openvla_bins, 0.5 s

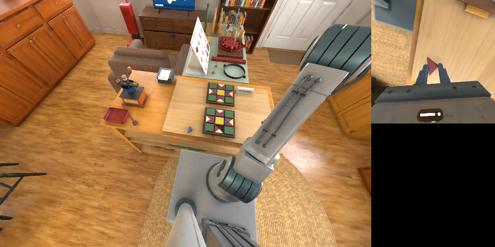R 479 63 749, 0 48 88, -18 -86 47, 26. Base. Camera 757, 0 -48 -88

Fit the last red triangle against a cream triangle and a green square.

67 114 127 128 92 65 46 128 128 128
